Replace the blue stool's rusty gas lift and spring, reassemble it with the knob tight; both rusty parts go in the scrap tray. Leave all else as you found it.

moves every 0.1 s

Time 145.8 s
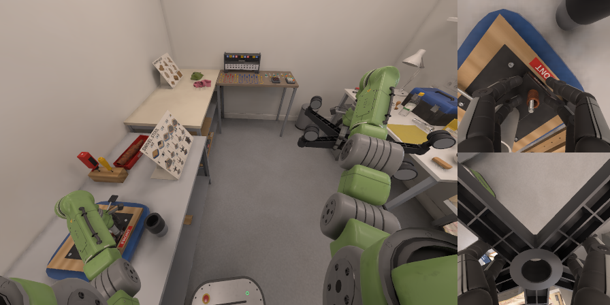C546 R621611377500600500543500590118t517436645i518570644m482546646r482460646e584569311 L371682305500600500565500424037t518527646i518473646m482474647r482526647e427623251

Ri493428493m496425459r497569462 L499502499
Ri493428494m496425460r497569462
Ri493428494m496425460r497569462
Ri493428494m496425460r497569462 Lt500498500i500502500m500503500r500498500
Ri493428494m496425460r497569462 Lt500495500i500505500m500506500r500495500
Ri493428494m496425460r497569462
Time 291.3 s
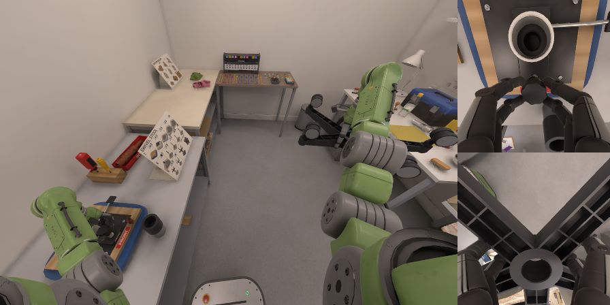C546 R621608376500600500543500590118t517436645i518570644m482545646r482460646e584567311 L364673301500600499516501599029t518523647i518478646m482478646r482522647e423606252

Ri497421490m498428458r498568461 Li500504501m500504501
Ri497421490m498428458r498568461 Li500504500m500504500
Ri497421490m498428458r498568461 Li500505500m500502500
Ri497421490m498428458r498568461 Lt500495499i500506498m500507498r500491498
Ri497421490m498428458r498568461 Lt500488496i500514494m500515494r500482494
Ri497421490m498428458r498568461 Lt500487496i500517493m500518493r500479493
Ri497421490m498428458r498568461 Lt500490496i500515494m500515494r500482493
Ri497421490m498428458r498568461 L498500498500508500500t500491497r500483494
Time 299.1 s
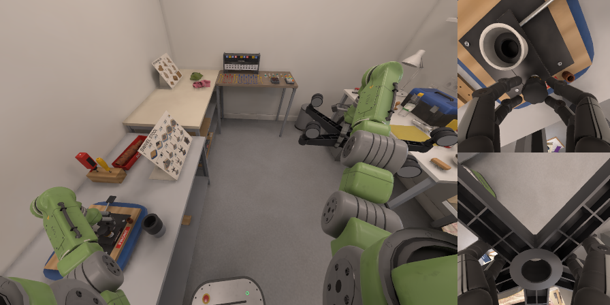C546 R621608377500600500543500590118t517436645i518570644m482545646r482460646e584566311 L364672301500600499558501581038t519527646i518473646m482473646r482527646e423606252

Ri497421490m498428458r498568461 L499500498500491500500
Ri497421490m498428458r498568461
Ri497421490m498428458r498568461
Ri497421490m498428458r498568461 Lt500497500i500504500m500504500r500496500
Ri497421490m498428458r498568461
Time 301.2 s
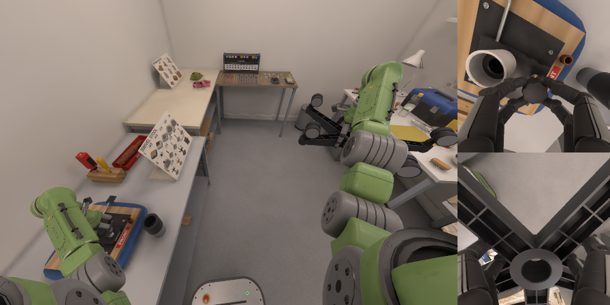C546 R621608377500600500543500590118t517436645i518570644m482545646r482460646e584566311 L364672301500600499594501534024t519522645i518482646m482484645r482520646e424609252

Ri497421490m498428458r498568461 L500500498500556499500t499487496i500523491m500520492
Ri497421490m498428458r498568461 L500500498500556499500
Ri497421490m498428458r498568461 L500500498500556499500i500522491m500520491
Ri497421490m498428458r498568461 L500500497500556499500
Ri497422490m498428458r498568461 L500500497500556499500
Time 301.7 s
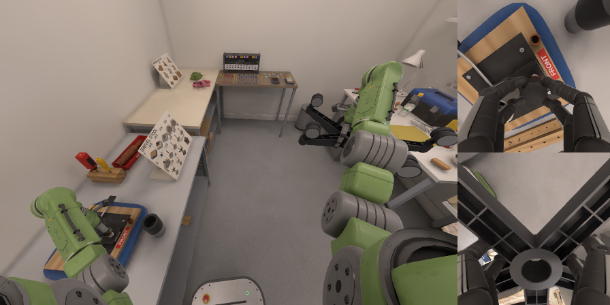C546 R621608376500600500543500590118t517436645i518570644m482545646r482460646e584566311 L364672301499600500572500430024t519521646i518481646m482484646r482519646e424613252

Ri497422490m498428458r498568461 L500500497500555500500
Ri497422490m498428458r498568461 L500500497500556500500
Ri497422490m498428458r498568461 L500500496499556500500
Ri497422490m498428458r498568461 L500500496499556499500
Ri497422490m498428458r498568461 L499500496499556499500
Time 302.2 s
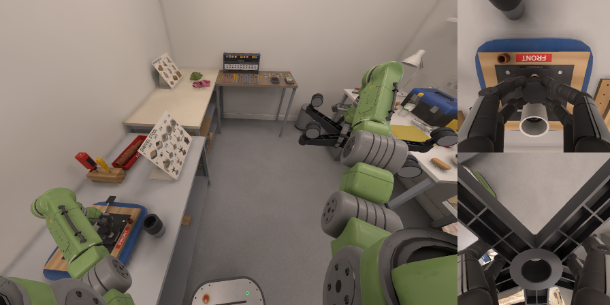C546 R621608376500600500543500590117t517436645i518570644m482545646r482460646e584566311 L364672301500600500479500402024t519521646i518481646m482484646r482519646e424617252

Ri497422490m498428458r498568461 L499500496500556500500
Ri497422490m498428458r498568461 L499500495500556500500
Ri497422490m498428458r498568461 L499500495499556500500
Ri497422490m498428458r498568461 L498500495499556500500i500523490
Ri497422490m498428458r498568461 L498500495499547500500
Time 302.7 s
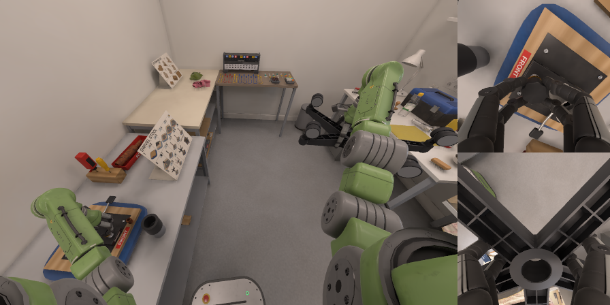C546 R621608376500600500543500590117t517436645i518570644m482545646r482460646e584566310 L365673301500600500406500467024t519521646i518481646m482484645r482519646e423621252

Ri497422490m498428458r498568461 L498500495500526500500
Ri497422490m498428458r498568461 L497500496500509500500
Ri497422490m498428458r498568461
Ri497422490m498428458r498568461
Ri497422490m498428458r498568461 L497500495499507500500
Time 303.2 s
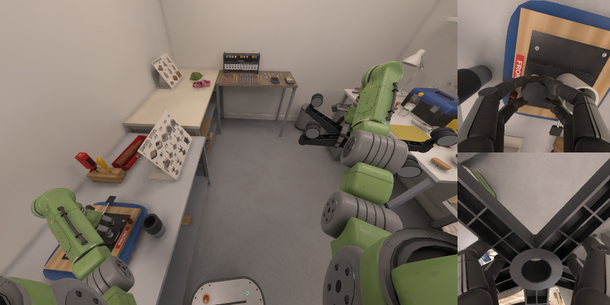C546 R621608376500600500543500590117t517436645i518570644m482545646r482460646e584566311 L364673302500600500401501489024t519521646i518481646m482484645r482519646e422622252

Ri497422490m498428458r498568461 L497500495500525500500
Ri497422490m498428458r498568461 L497500495500541500500
Ri497422490m498428458r498568461 L497500496500547500500i500525489m500519492
Ri497422490m498428458r498568461 L497500496500541500500
Ri497422490m498428458r498568461 L497500496500524500500i500523490
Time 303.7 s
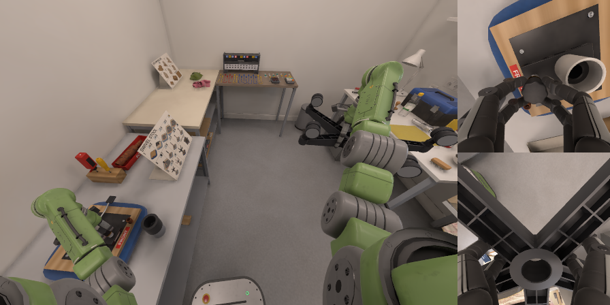C546 R621608376500600500543500590117t517436645i518570644m482545646r482460646e584566311 L365673301501600500412500548022t520520645i518481646m482485645r482519646e422624253

Ri497422490m498428458r498568461 L496500496t498490496i500525489
Ri497422490m498428458r498568461
Ri497422490m498428458r498568461
Ri497422490m498428458r498568461 Lt499494498i500515495m500510496r500487496
Ri497422490m498428458r498568461 Lt500499500i500503500m500502500r500498500
Ri497422490m498428458r498568461 Lt500501500i500499500m500499500r500501500
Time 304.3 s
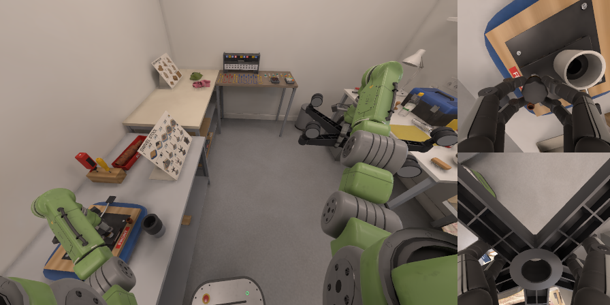C546 R620608376500600500543500590117t517436645i518570644m482545646r482460646e583566311 L364672301501600500416500554023t522519645i518480646m482485645r482520646e422624253

Ri497422490m498428458r498568461 Lt499502500i500499500m500499500r500501500
Ri497422490m498428458r498568461 Lt499502499i500499499m500499499r500502499
Ri497422490m498428458r498568461 Lt499503500i500499500m500499500r500502500
Ri497422490m498428458r498568461 Lt499506501i500496500m500492500r500505500
Ri497422490m498428458r498568461 Lt498506501i500495500m500490500
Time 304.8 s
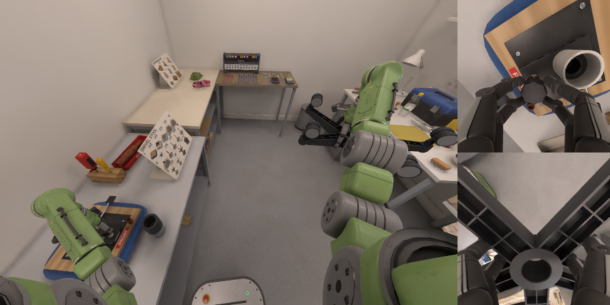C546 R621608376500600500543500590117t517436645i518570644m482545646r482460646e584566311 L364672301501600500416500555030t521523645i518477646m482481646r482522646e422624253

Ri497422490m498428458r498568461 Lt498503501i500496500m500490501
Ri497422490m498428458r498568461 L499500498500500500500m500495501
Ri497422490m498428458r498568461 L499497499m500499500
Ri497422490m498428458r498568461 L499491499m500501500r500501500
Ri497422490m498428458r498568461 L499485499500501500500
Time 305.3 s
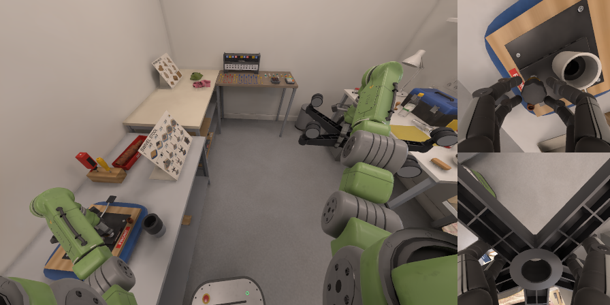C546 R621608377500600500543500590117t517436645i518570644m482545646r482460646e584566311 L364672301500600500417500555038t519527646i518473646m482472646r482526646e422624253

Ri497422490m498428458r498568461 L499479499500502500500
Ri497422490m498428458r498568461 L500473503500505500500m500501500
Ri497422490m498428458r498568461 L501467511500513499500
Ri497422490m498428458r498568461 L502466517500519499500
Ri497422490m498428458r498568461 L504471520500519500500
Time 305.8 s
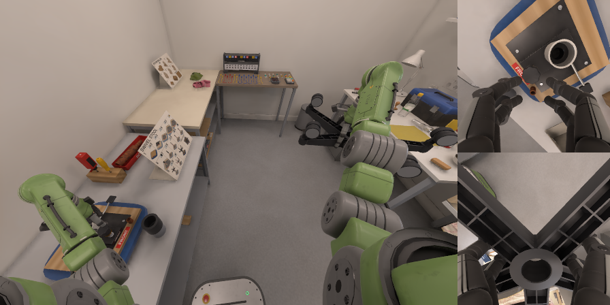C546 R621608377500600500543500590117t517436645i518570644m482545646r482460646e584566311 L365656306500600500427500569038t518527646i518473646m482473646r482527646e420615257

Ri497422490m498428458r498568461 L507481520500515500500
Ri497422490m498428458r498568461 L508495517500509499500
Ri497422490m498428458r498568461 L509510512501501499500
Ri497422490m498428458r498568461 L511527508501492500500
Ri497422490m498428458r498568461 L511538503501486500500
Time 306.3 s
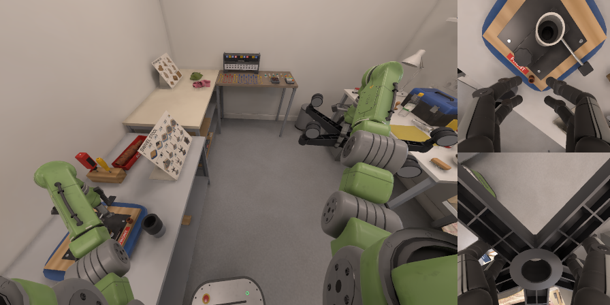C546 R621608376500600500543500590117t517436645i518570644m482545646r482460646e584566311 L370655314500600499436501577038t518527646i518473646m482473646r482527646e421615260

Ri497422490m498428458r498568461 L510544500501483500500
Ri497422490m498428458r498568461 L508541498500484500500
Ri497422490m498428458r498568461 L505531497500488500500
Ri497422490m498428458r498568461 L502519497501493500500
Ri497422490m498428458r498568461 L500509497501496500500
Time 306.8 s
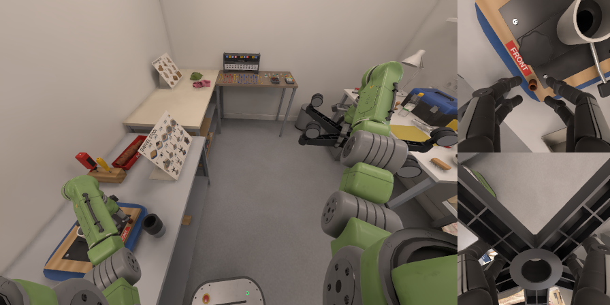C546 R621608376500600500543500590117t517436645i518570644m482545646r482460646e584566311 L374674315500600499419501558038t518527646i518473646m482473646r482527646e425624258

Ri497422490m498428458r498568461
Ri497422490m498428458r498568461
Ri497422490m498428458r498568461
Ri497422490m498428458r498568461 L499503499
Ri497422490m498428458r498568461 L499511498
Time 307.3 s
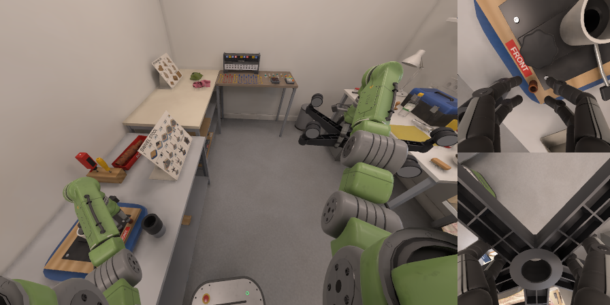C546 R621608377500600500543500590117t517436645i518570644m482545646r482460646e584566311 L374677315500600500418500557038t518527646i518473646m482473646r482527646e425625257

Ri497422490m498428458r498568461 L499518498
Ri497422490m498428458r498568461 L499522498
Ri497422490m498428458r498568461 L499521498
Ri497422490m498428458r498568461 L499517498
Ri497422490m498428458r498568461 L499511498
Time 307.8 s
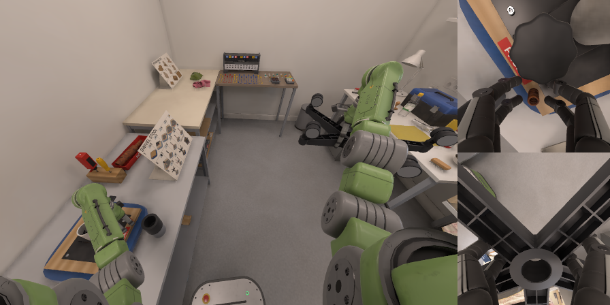C546 R621608376500600500543500590117t517436645i518570644m482545646r482460646e584566311 L375687314501600500418501557038t518527646i518473646m482473646r482527646e425628257

Ri497422490m498428458r498568461 L499505499
Ri497422490m498428458r498568461 Le501490500
Ri497422490m498428458r498568461 Le501490500
Ri497422490m498428458r498568461 L500500498
Ri497422490m498428458r498568461
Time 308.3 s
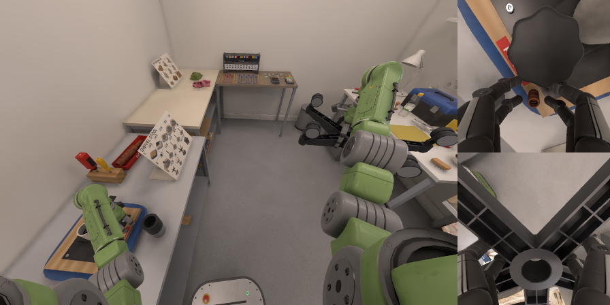C546 R621608376500600500543500590117t517436645i518570644m482545646r482460646e584566311 L375688314500600500418500557038t518527646i518473646m482473646r482527646e426627257

Ri497422490m498428458r498568461
Ri497422490m498428458r498568461 Lt500496500i500504500m500504500r500497500
Ri497422490m498428458r498568461 Lt500495500i500505500r500496500
Ri497422490m498428458r498568461 Lt500495500m500504500
Ri497422490m498428458r498568461 Lt500495500i500505500m500504500r500496500
Ri497422490m498428458r498568461 Lt500495500i500505500m500504500r500496500
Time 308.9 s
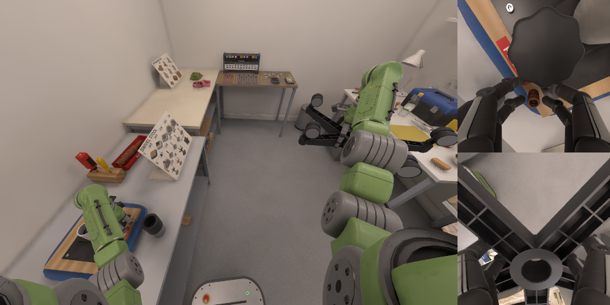C546 R621608376500600500543500590117t517436645i518570644m482545646r482460646e584566311 L375688314500600500418500557025t518520646i518479646m482478646r482522646e426627256

Ri497422490m498428458r498568461 Lt500495500i500505500m500504500
Ri497422490m498428458r498568461 Lt500495500i500505500m500504500r500496500
Ri497422490m498428458r498568461 Lt500495500i500505500m500504500r500496500
Ri497422490m498428458r498568461 Lt500495500i500505500m500504500
Ri497422490m498428458r498568461 Lt500495500i500505500m500501500r500501500
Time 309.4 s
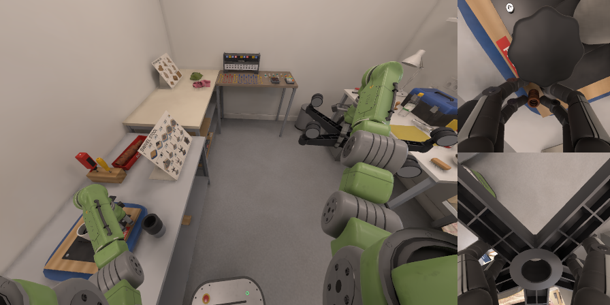C546 R621608376500600500543500590117t517436645i518570644m482545646r482460646e584566311 L375688314500600500418500557010t518512646i518486647m482483647r482518646e426627256

Ri497422490m498428458r498568461 Lt500495500i500505500m500499500r500501500
Ri497422490m498428458r498568461 Lt500495500i500505500m500499500
Ri497422490m498428458r498568461 Lt500495500i500505500
Ri497422490m498428458r498568461 Lt500495500i500505500
Ri497422490m498428458r498568461 Lt500499500i500501500m500502500r500499500
Ri497422490m498428458r498568461 Lt500495498i500506497m500508498r500493498
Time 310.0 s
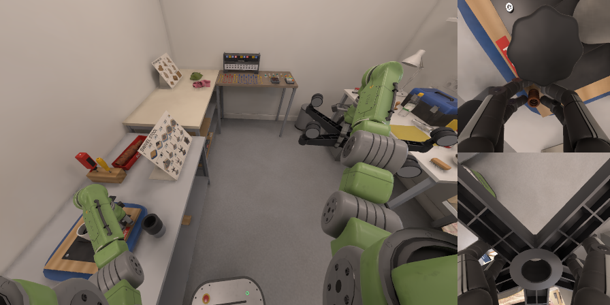C546 R621608376500600500543500590117t517436645i518570644m482545646r482460646e584566311 L375688314500600500418500557000t518507647i518492647m482482647r482519646e426627256

Ri497422490m498428458r498568461 Lt500491495i500512494m500513495r500487496
Ri497422490m498428458r498568461 Lt500488494i500515492m500516493r500484494
Ri497422490m498428458r498568461 L499498498t500494497i500507497m500508497r500492498
Ri497422490m498428458r498568461 L499492498t500497499i500503499m500504499r500496499
Ri497422490m498428458r498568461 L498486499
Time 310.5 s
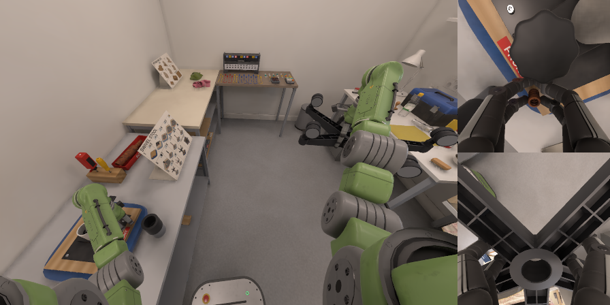C546 R621608376500600500543500590117t517436645i518570644m482545646r482460646e584566311 L375686314500600500418500557000t518506647i518493646m482484646r482518646e426627256

Ri497422490m498428458r498568461 L496482502500498500500
Ri497422490m498428458r498568461 L490479507500494500500t500497498
Ri497422490m498428458r498568461 L481473514500490500500
Ri497422490m498428458r498568461 L472469515500484499500
Ri497422490m498428458r498568461 L465469510501476500500
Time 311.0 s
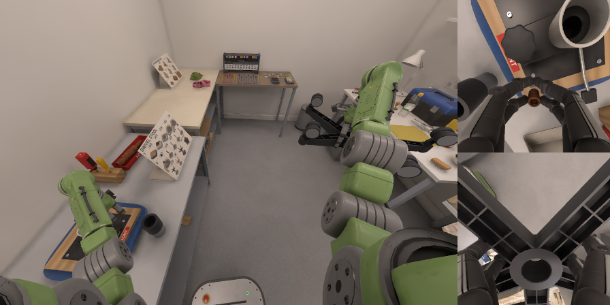C546 R621608377500600500543500590117t517436645i518570644m482545646r482460646e584566311 L368674320500600500410501544000t518506646i518493646m482484646r482518646e419619263

Ri497422490m498428458r498568461 L462472500501468500500
Ri497422490m498428458r498568461 L461475489500461500500t500497499
Ri497422490m498428458r498568461 L462479479500456500500i500503499
Ri497422491m498428458r498568461 L464483470500453500500
Ri497422491m498428458r498568461 L465487464500453500500
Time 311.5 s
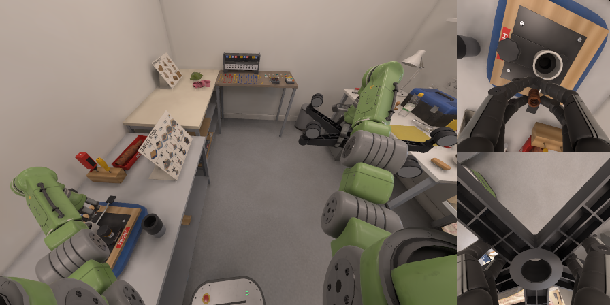C546 R621608376500600500543500590118t517436645i518570644m482545646r482460646e584566311 L347661312501600500406501466000t518506646i518493646m482484646r482518646e408608265

Ri497422490m498428458r498568461 L466489458500453501500i500503498
Ri497422490m498428458r498568461 L468492453500455501500
Ri497422491m498428458r498568461 L469494448500458500500t500498499
Ri497422491m498428458r498568461 L472497448500462500500i500503499
Ri497422491m498428458r498568461 L476498450500467500500
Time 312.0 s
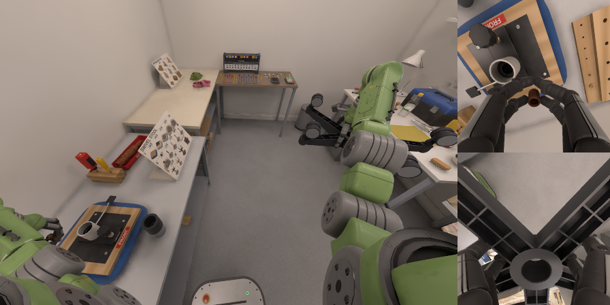C546 R621608376500600500543500590118t517436645i518570644m482545646r482460646e584566311 L331658287500600501456501410000t518506646i518493646m482484646r482518646e401602255

Ri497422491m498428458r498568461 L481499457500475500500
Ri497422491m498428458r498568461 L487500468500483500500
Ri497422491m498428458r498568461 L492500479499490500500
Ri497422491m498428458r498568461 L496500490
Ri497422491m498428458r498568461 L498500497500499501500
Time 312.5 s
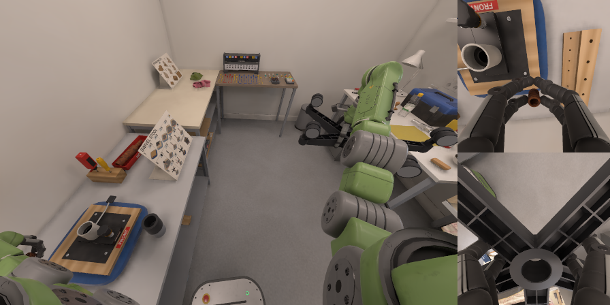C546 R621608377500600500543500590118t517436645i518570644m482545646r482460646e584566311 L327658275500600500478500403000t518506646i518493646m482484646r482518646e399601250

Ri497422491m498428458r498568461
Ri497422491m498428458r498568461
Ri497422491m498428458r498568461 Lt500497499
Ri497422491m498428458r498568461
Ri497422491m498428458r498568461
Ri497422491m498428458r498568461 B503500500
Ri497422491m498428458r498568461 B507499500
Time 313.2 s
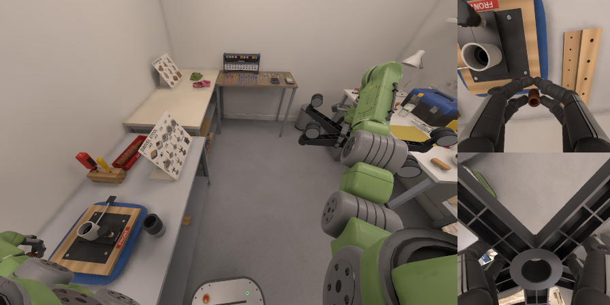C546 R621608377500600500543500590118t517436645i518570644m482545646r482460646e584566311 L326658276499600500478500402000t518506646i518493646m482484646r482518646e399602250

Ri496422491m498428458r498568461 B512498500
Ri496422491m498428458r498568461 B517497500
Ri496422491m498428458r498568461 B521497500
Ri496422491m498428458r498568461 B525496500
Ri496422491m498428458r498568461 B528495500
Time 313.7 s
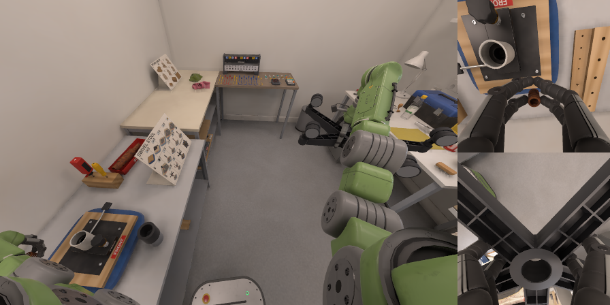C546 R621608377500600500543500590118t517436645i518570644m482545646r482460646e584566310 L326658276499600500478500403000t518506646i518493646m482484646r482518646e399602248

Ri496422491m498428458r498568461 B532495500
Ri496422491m498428458r498568461 B536494500
Ri496422491m498428458r498568461 B540494500
Ri496422491m498428458r498568461 B543493500
Ri496422491m498428458r498568461 B546493500
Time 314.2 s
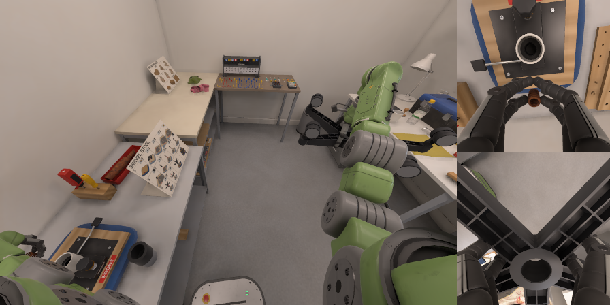C546 R621608377500600500543500590118t517436645i518570644m482545646r482460646e584566309 L326658276499600500478500402000t518506646i518493646m482484646r482518646e399602248

Ri496422491m498428458r498568461 B549492500
Ri496422491m498428458r498568461 B551492500
Ri496422491m498428458r498568461 B553491500
Ri496422491m498428458r498568461 B555491500
Ri496422491m498428458r498568461 B558491501
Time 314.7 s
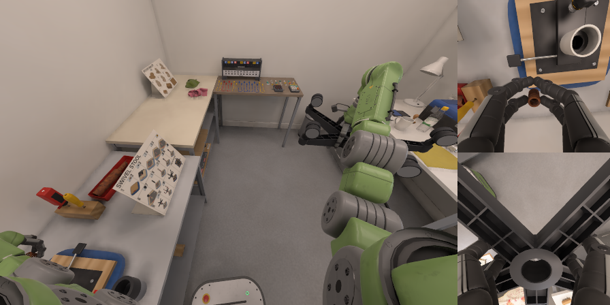C546 R621608377500600500543500590118t517436645i518570644m482545646r482460646e584566309 L326658276499600500478500402000t518506646i518493646m482484646r482518646e399602247

Ri496422491m498428458r498568461 B559491501
Ri496422491m498428458r498568461 B560490500
Ri496422491m498428458r498568461 B560490500
Ri496422491m498428458r498568461 B561490500
Ri496422491m498428458r498568461 B561490500
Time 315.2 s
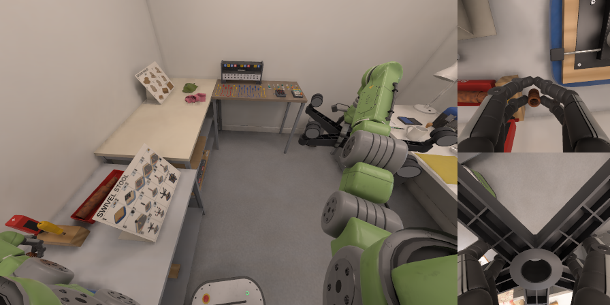C546 R621608377500600500543500590118t517436645i518570644m482545646r482460646e584566308 L326658276499600500478500402000t518506646i518493646m482484646r482518646e399602246

Ri496422491m498428458r498568461 B561490500
Ri496422491m498428458r498568461 B560491500
Ri496422491m498428458r498568461 B559491500
Ri496422491m498428458r498568461 B558491500
Ri496422491m498428458r498568461 B557491500
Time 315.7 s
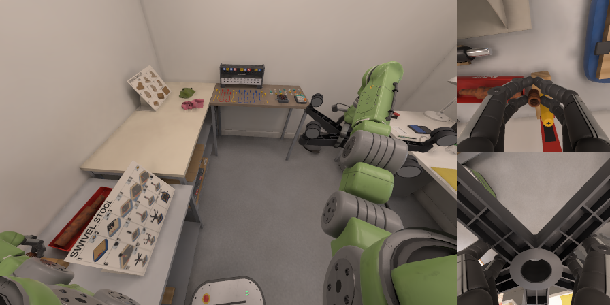C546 R621608376500600500543500590118t517436645i518570644m482545646r482460646e584566311 L327658275499600500478500402000t518506646i518493646m482484646r482518646e399602249

Ri496422491m498428458r498568461 B555491500
Rt502562492i496422491m498428458r498568461 B552491500
Ri496422491m498428458r498568461 B550492500
Ri496422491m498428458r498568461 B548493500
Ri496422491m498428458r498568461 B545493500
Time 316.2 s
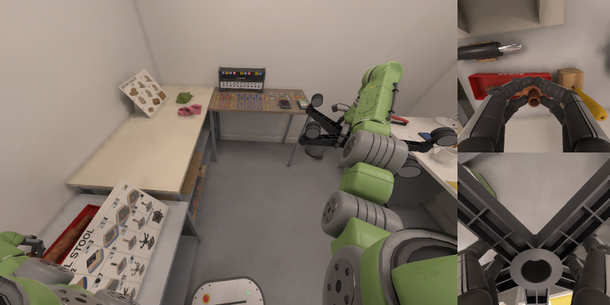C546 R621608376500600500543500590117t517436645i518570644m482545646r482460646e584566311 L326658275499600500478500402000t518506646i518493646m482484646r482518646e399602249

Ri496422491m498428458r498568461 B542493500
Ri496422491m498428458r498568461 B538494500
Ri496422491m498428458r498568461 B535495500
Ri496422491m498428458r498568461 B531495501
Ri496422491m498428458r498568461 B527495501
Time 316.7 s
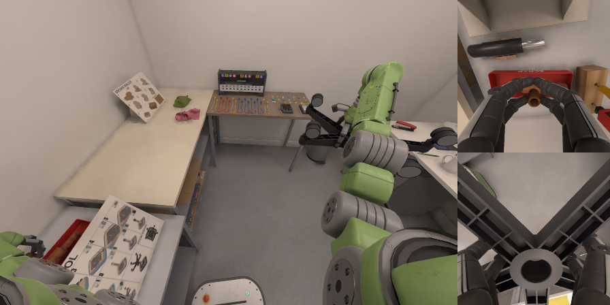C546 R621608376500600500543500590117t517436645i518570644m482546646r482460646e584566309 L326658275499600500478500402000t518506646i518493646m482484646r482518646e399602247

Ri496422491m498428458r498568461 B523496500
Ri496422491m498428458r498568461 B519497499
Ri496422491m498428458r498568461 B515498500
Ri496422491m498428458r498568461 B510498500
Ri496422491m498428458r498568461 B506499500
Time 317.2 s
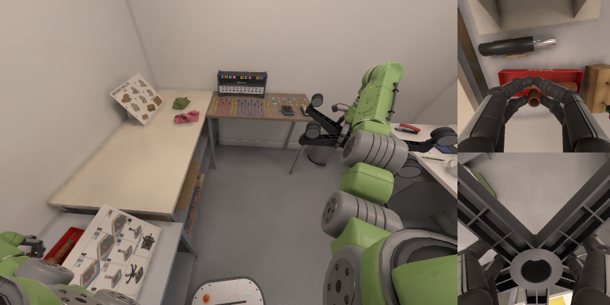C546 R621608376500600500543500590117t517436645i518570644m482546646r482460646e584566310 L326658275499600500478500402000t518506646i518493646m482484646r482518646e399602249

Ri496422491m498428458r498568461
Ri496422491m498428458r497568461
Ri496422491m498428458r497568461
Ri496422491m498428458r497568461
Ri496422491m498428458r497568461
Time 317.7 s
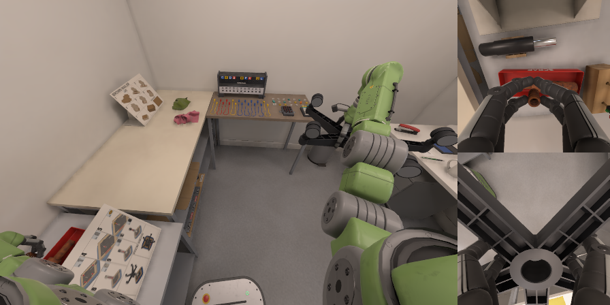C546 R621608377500600500543500590117t517436645i518570644m482545646r482460646e584566311 L326658276499600500478500402000t518506646i518493646m482484646r482518646e399602250

Ri496422491m498428458r497568461
Ri496422491m498428458r497568461
Ri496422491m498428458r497568461
Ri496422491m498428458r497568461
Ri496422491m498428458r497568461
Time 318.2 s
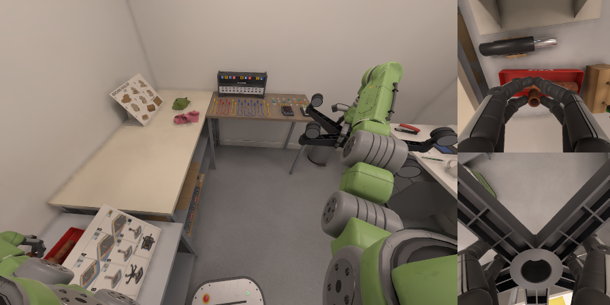C546 R621608377500600500543500590117t517436645i518570644m482545646r482460646e584566311 L326658276499600500478500402000t518506646i518493646m482484646r482518646e399602250

Ri496422491m498428458r497568461
Ri496422491m498428458r497568461 L499501499
Ri496422491m498428458r497568461 L499508504
Ri496422491m498428458r497568461 L499517510
Ri496422491m498428458r497568461 L500530518
Ri496422491m498428458r497568461 L500541524
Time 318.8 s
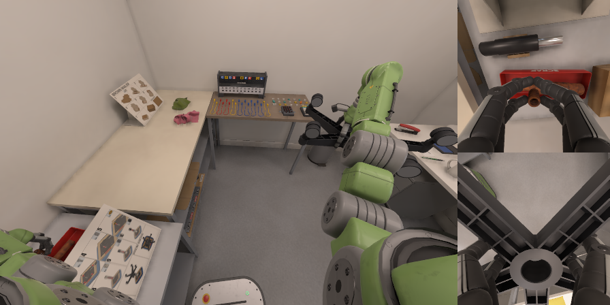C546 R621608377500600500543500590117t517436645i518570644m482545646r482460646e584566311 L326665280499600500478500402000t518506646i518493646m482484646r482518646e398604252

Ri496422491m498428458r497568461 L500548526500501499500
Ri496422491m498428458r497568461 L499548525
Ri496422491m498428458r497568461 L499540518
Ri496422491m498428458r497568461 L500529509
Ri496422491m498428458r497568461 L500516503
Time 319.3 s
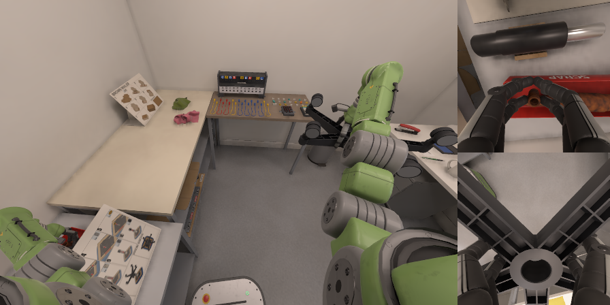C546 R621608376500600500543500590117t517436645i518570644m482545646r482460646e585566311 L327686291501600500477500403000t518506646i518493646m482484646r482518646e395610258

Ri496422491m498428458r497568461
Ri496422491m498428458r497568461 L499500499
Ri496422491m498428458r497568461
Ri496422491m497428458r497568461
Ri496422491m497428458r497568461 L497504500501499500500
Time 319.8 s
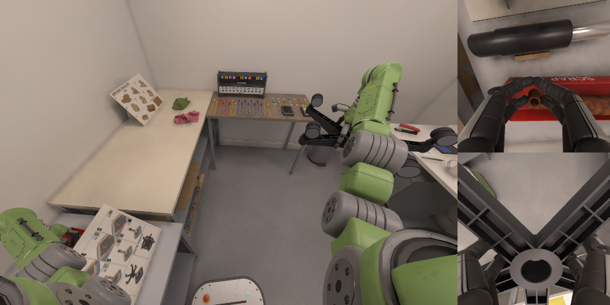C546 R621608377500600500543500590117t517436645i518570644m482545646r482460646e584566311 L327688292500600500477500403000t518506646i518493646m482484646r482518646e394611258

Ri496422491m497428458r497568461 L495508501501497500500
Ri496422491m497428458r497568461 L495514500500497500500
Ri496422491m497428458r497568461 L498519499500498500500
Ri496422491m497428458r497568461 L499522498
Ri496422491m497428458r497568461 L500521498
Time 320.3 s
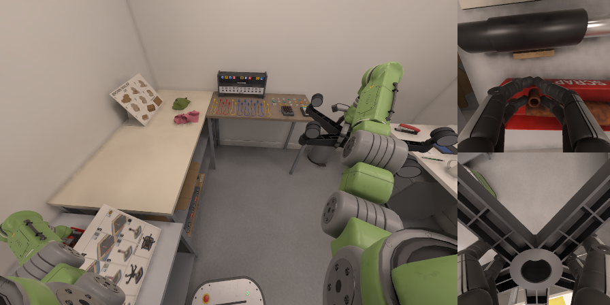C546 R621608377500600500543500590117t517436645i518570644m482545646r482460646e584566311 L326696292501600500481500402000t518506646i518493646m482484646r482518646e392612259

Ri496422491m497428458r497568461 L500517498
Ri496422491m497428458r497568461 L500512499
Ri496422491m497428458r497568461 L499506499
Ri496422491m497428458r497568461
Ri496422491m497428458r497568461 Lt500498499
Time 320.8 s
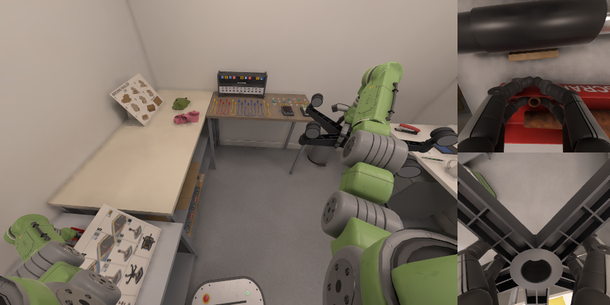C546 R621608376500600500543500590117t517436645i518570644m482545646r482460646e584566311 L325702292500600500480500402000t518506646i518493646m482484646r482518646e391613260

Ri496422491m497428458r497568461
Ri496422491m497428458r497568461
Ri496422491m497428458r497568461
Ri496422491m497428458r497568461 Lt500499499i500502499
Ri496422491m497428458r497568461 Lt500505499i500496500m500501499r500498499
Ri496422491m497428458r497568461 Lt500513500i500488501m500497500r500502500
Ri496422491m497428458r497568461 Lt500515500i500485501m500495500r500503500
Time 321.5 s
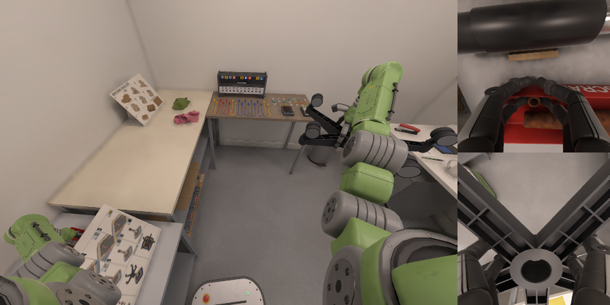C546 R621608376500600500543500590117t517436645i518570644m482545646r482460646e584566311 L325702292500600500480500402012t518515646i518486646m482482646r482519646e391613260

Ri496422491m497428458r497568461 Lm500495500r500504500
Ri496422491m497428458r497568461 Lt500505500m500497500r500502500
Ri496422491m497428458r497568461 L500498499
Ri496422491m497428458r497568461 L500493499
Ri496422491m497428458r497568461 L500487498t500499500i500501500
